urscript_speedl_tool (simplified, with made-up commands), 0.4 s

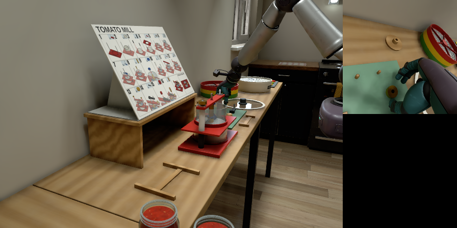R 259 348 1354, 0 100 -1, -30 0 95, 42, tips 15 18 124, 24 76 125, 6 76 125, -10 40 66, -21 39 60. Base. Camera 395, 0 29 96, 100 0 0

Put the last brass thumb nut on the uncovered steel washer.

speedl(in_tool([-0.002, -0.002, 0.043, -0.01, -0.03, 0.02]), a=5)
rq_move(164)
set_thumb([0.002, 0.001, 0.001])
set_index([0.000, -0.005, 0.001])
set_middle([0.001, -0.004, 0.000])
set_ring([0.000, 0.000, 0.001])
set_little([-0.001, 0.000, 0.001])
set_base([0.000, 0.000, 0.000])
